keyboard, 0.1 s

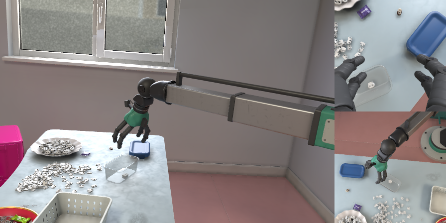R -114 441 1180, -25 93 27, 73 -1 68, 98, tips 18 -56 146, 18 58 146, -18 58 147, -18 -58 147. Camera 553, 2 26 97, 100 -8 0

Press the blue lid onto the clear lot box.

> d3 r3 w14 i1 e3 j1 z11
